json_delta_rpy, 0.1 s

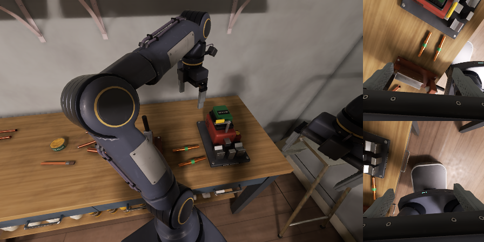R 374 46 321, 0 0 -100, 0 -100 0, 110. L 285 427 327, 0 0 -100, 0 -100 0, 110. Camera 16 70 641, 38 60 -70, 84 -54 0

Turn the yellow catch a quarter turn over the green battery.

{"right": {"position": {"x": 0.2, "y": -0.5, "z": 0.3}}, "left": {"position": {"x": 0.1, "y": -0.4, "z": 0.0}, "grip": 0.64}}
